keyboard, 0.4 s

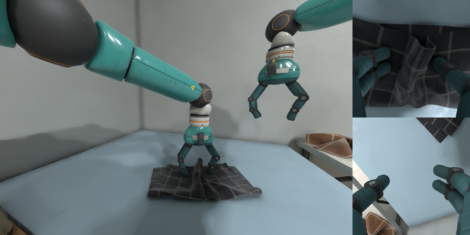R 288 38 348, 1 100 0, -70 1 71, 59, tips 0 -39 146, 12 38 147, -12 38 147. L 68 219 349, 0 100 0, 100 0 2, 58, tips 0 39 146, 12 -36 146, -12 -36 146. Base. Head -5 8. Camera 197, 0 14 99, 100 0 0

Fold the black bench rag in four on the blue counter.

L> z68 thumb 0 27 0 index 0 -42 -8 middle 0 -42 -7
